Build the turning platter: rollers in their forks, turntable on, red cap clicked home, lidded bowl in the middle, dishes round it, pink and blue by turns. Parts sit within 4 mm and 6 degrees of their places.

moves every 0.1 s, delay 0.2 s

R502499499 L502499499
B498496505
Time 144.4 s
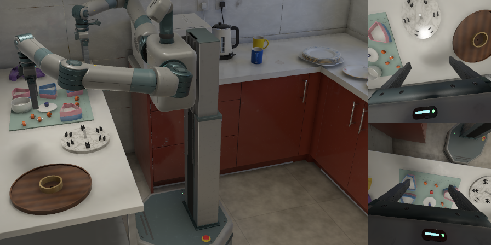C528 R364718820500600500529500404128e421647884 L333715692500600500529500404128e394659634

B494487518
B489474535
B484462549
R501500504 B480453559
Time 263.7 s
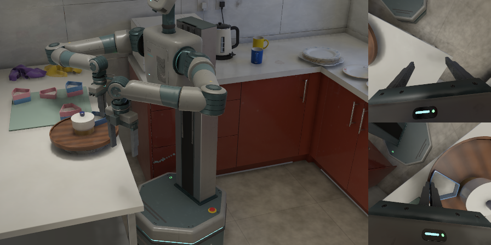C528 R395759744500600500453500412009e333698801 L437735623500600500579500439104e521675615

R500492502
R499479502
R488471505500494500500
R470472512500484500500
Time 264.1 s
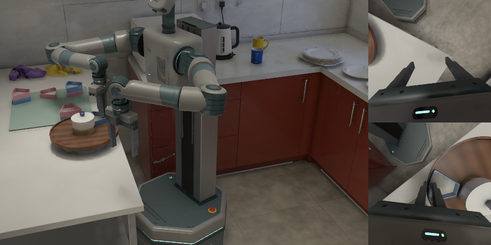C528 R395759744500600500453500412017e333698801 L437735623500600500579500439104e521675615

R452481519500474500511
R441490524500467500500
R437498525500464500500
R436503525500462500500e505498564
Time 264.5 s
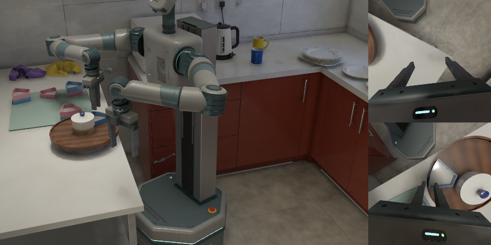C528 R384750748500600500472500404028e331691811 L437735623500600500579500439104e521675615

R438507523500462500500
R441510522500464501500
R452514519501470501500
R467517514500480501500
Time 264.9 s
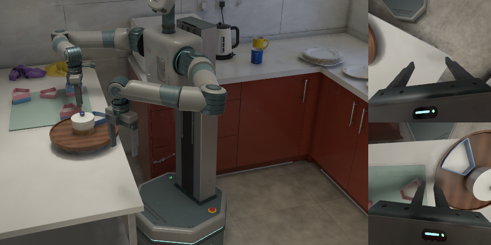C528 R365751755501600500510499400028e332691833 L437735623500600500579500439104e521676615

R482515508500488501500
R492509503
R498503501
hold
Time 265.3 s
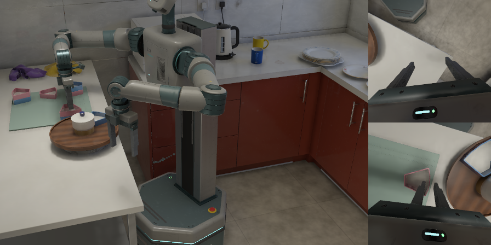C528 R351756761501600500538500407028e334693844 L437735623500600500579500439104e521676615

hold
hold
hold
hold
R501499500
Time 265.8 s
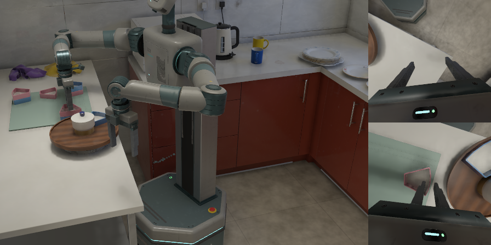C528 R351757760500600500539500408028e334693844 L437735623500600500579500439104e521676615

hold
R501499500
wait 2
R501508500
R502518500
R502522500
R501519500
R501512500
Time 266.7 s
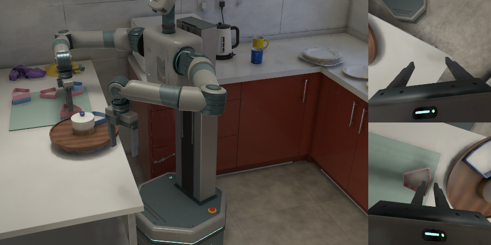C528 R351759760500600500539500408028e334695843 L437735623500600500579500439104e521676615

hold
hold
R501499501500500500472
hold
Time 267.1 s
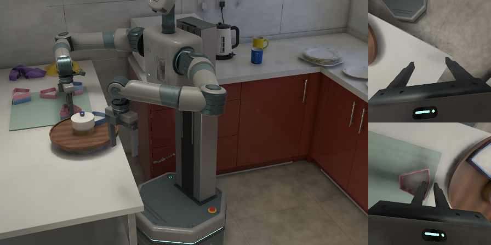C528 R351765760500600500539500408028e335698843 L437735623500600500579500439104e521676615

hold
hold
hold
hold
R504487498500498500500
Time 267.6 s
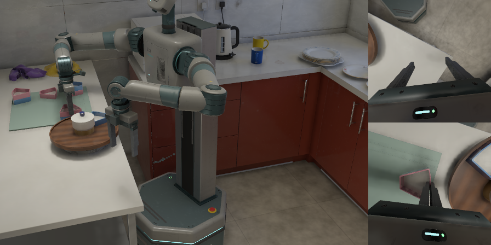C528 R351765760500600500539500408004e335698843 L437735623500600500579500439104e521676615

R510475495500494500500
R522464488500484500500
R535460481500474500500e491480466
R543460475500467500500
R548462473500465500500
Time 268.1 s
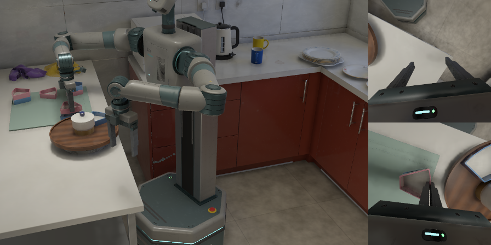C528 R354759758500600500545500411004e334695841 L437735623500600500579500439104e521676615

R550463472500464500500
R550464472500464500500
R551466472500464500500
R552468472500464500500
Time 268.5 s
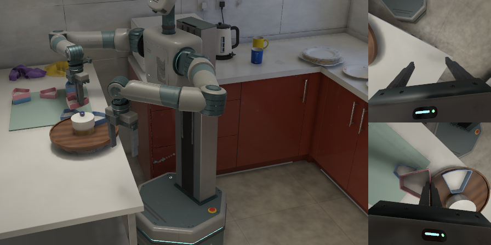C528 R367747750500600500573500431004e331688824 L437735623500600500579500439104e521676615

R554473471500464500500e509480430
R555478470500464500500e514481428
R556483468500464500500
R556490469500464499500
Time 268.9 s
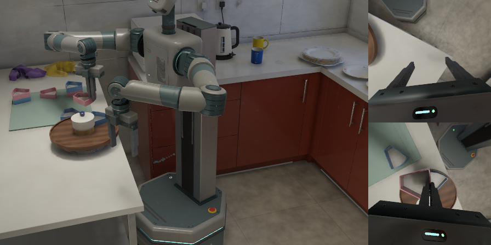C528 R387735739500600500597500474004e332681801 L437735623500600500579500439104e521676615

R553503471500467499500
R546519475500472500500
R531536484499482500500
R516546493499491500500
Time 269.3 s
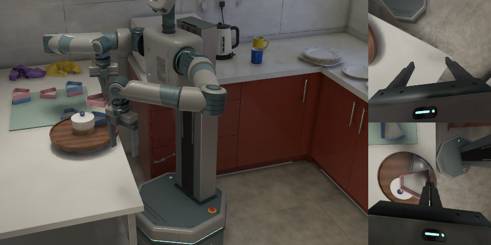C528 R406731728500600501599500516004e339678776 L437735623500600500579500439104e521675615

R505542499
R501532502
R500518502
hold
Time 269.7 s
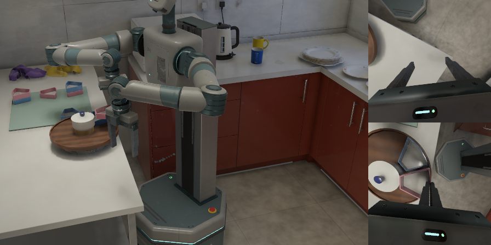C528 R414745723500600500595500532004e343689767 L437735623500600500579500439104e521675615

hold
hold
hold
hold
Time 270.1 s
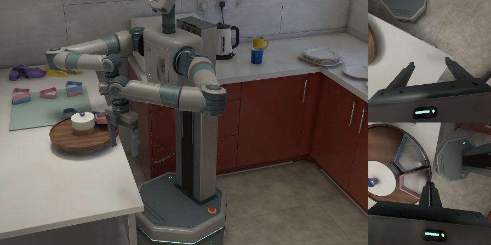C528 R414750723500600500595500532004e343692767 L437735623500600500579500439104e521675615

hold
hold
R500498502
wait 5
R500504501e500501501
R500510501e498505503
R499514501
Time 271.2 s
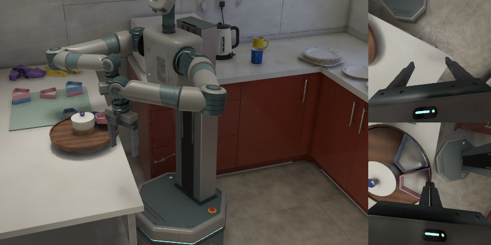C528 R414749723500600500595500532004e343692767 L437735623500600500579500439104e521675615

R499515501
R498514501
R498514501
R498512501
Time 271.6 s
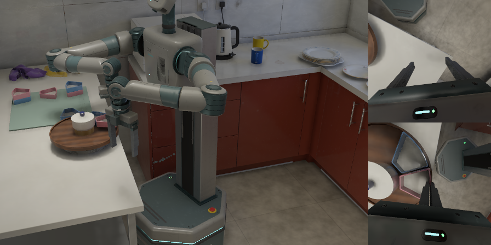C528 R414754723500600500595500532004e343694768 L437735623500600500579500439104e521675615

R499510501
hold
R500502501
hold
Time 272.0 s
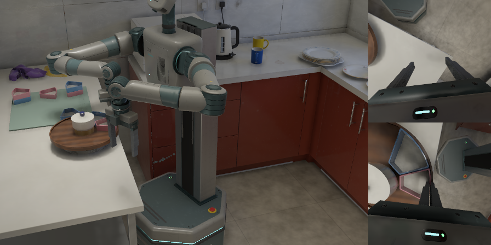C528 R413759723500600500595500532004e343698769 L437735623500600500579500439104e521675615

hold
R500499501500500500513
hold
hold
hold
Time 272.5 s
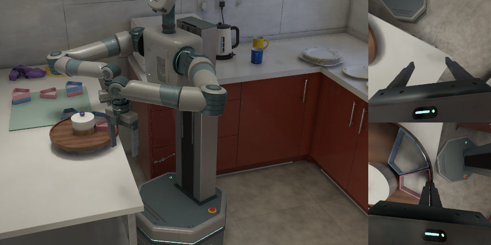C528 R413759723500600500595500532015e343699769 L437735623500600500579500439104e521675615

R500497502
R500487502
R497477503500502500500
R484472511500510500500
R469475521500519500511
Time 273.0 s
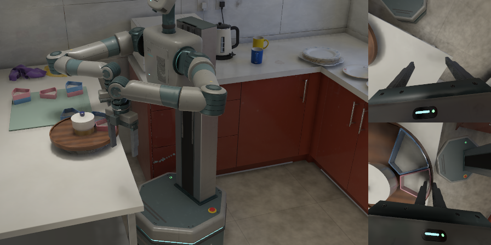C528 R413759723500600500595500532017e343698769 L437735623500600500579500439104e521675615

R455484529500529500500
R448493533500534500500
R446499534500537500500
R445501534500538500500
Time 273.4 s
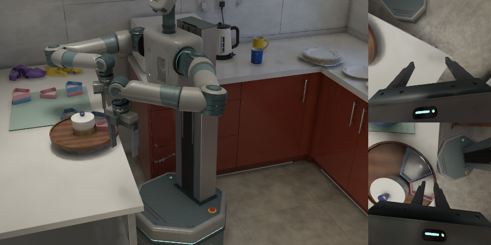C528 R404750728500600500599500514028e338692779 L437735623500600500579500439104e521675615

R446501534500539500500
R445502534500538501500e493499572
R445504535501538501500e497498569
R445506534501538501500e501499564
